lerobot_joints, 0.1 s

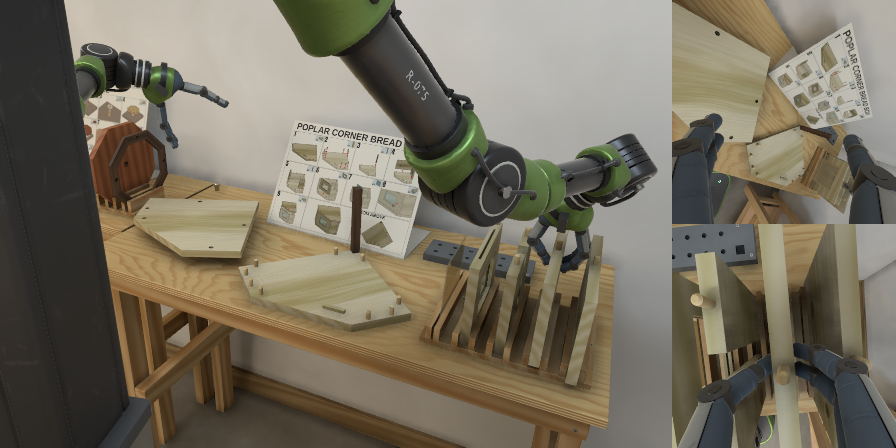R joints 47 37 53 41 -99 56, 567 -606 163, 25 -8 -97, -26 -97 1, 14, tips 0 -15 145, 12 16 146, -12 16 146. L joints 12 38 64 74 -77 94, 779 183 320, 39 -48 -78, 26 -76 60, 126, tips 0 75 145, 12 -74 147, -12 -74 147. Torso joints 828. Base. Camera -421 -355 654, 90 15 -42, 18 -98 2
{"right_j1.pos": 46.7, "right_j2.pos": 36.6, "right_j3.pos": 53.5, "right_j4.pos": 40.9, "right_j5.pos": -99.4, "right_j6.pos": 56.3, "right_grip.pos": 11, "right_thumb_x.pos": 0.0, "right_thumb_y.pos": -15.2, "right_thumb_z.pos": 145.0, "right_index_x.pos": 11.5, "right_index_y.pos": 15.5, "right_index_z.pos": 146.3, "right_middle_x.pos": -11.5, "right_middle_y.pos": 15.5, "right_middle_z.pos": 146.2, "left_j1.pos": 12.1, "left_j2.pos": 37.5, "left_j3.pos": 63.8, "left_j4.pos": 74.3, "left_j5.pos": -76.6, "left_j6.pos": 94.5, "left_grip.pos": 100, "left_thumb_x.pos": 0.0, "left_thumb_y.pos": 75.2, "left_thumb_z.pos": 145.4, "left_index_x.pos": 11.5, "left_index_y.pos": -74.1, "left_index_z.pos": 146.5, "left_middle_x.pos": -11.5, "left_middle_y.pos": -74.1, "left_middle_z.pos": 146.5, "t1.pos": 828.1, "forward.pos": 0.0, "left.pos": 0.0, "turn_left.pos": 0.0}

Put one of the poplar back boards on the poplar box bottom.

{"right_j1.pos": 45.5, "right_j2.pos": 36.4, "right_j3.pos": 62.2, "right_j4.pos": 41.0, "right_j5.pos": -104.2, "right_j6.pos": 61.8, "right_grip.pos": 0, "right_thumb_x.pos": 0.0, "right_thumb_y.pos": -0.2, "right_thumb_z.pos": 138.7, "right_index_x.pos": 11.5, "right_index_y.pos": 2.7, "right_index_z.pos": 141.5, "right_middle_x.pos": -11.5, "right_middle_y.pos": 2.8, "right_middle_z.pos": 141.4, "left_j1.pos": 12.2, "left_j2.pos": 37.4, "left_j3.pos": 63.9, "left_j4.pos": 74.4, "left_j5.pos": -76.6, "left_j6.pos": 94.4, "left_grip.pos": 100, "left_thumb_x.pos": 0.0, "left_thumb_y.pos": 75.2, "left_thumb_z.pos": 145.4, "left_index_x.pos": 11.5, "left_index_y.pos": -74.1, "left_index_z.pos": 146.5, "left_middle_x.pos": -11.5, "left_middle_y.pos": -74.1, "left_middle_z.pos": 146.5, "t1.pos": 828.4, "forward.pos": 0.1, "left.pos": 0.0, "turn_left.pos": 0.0}
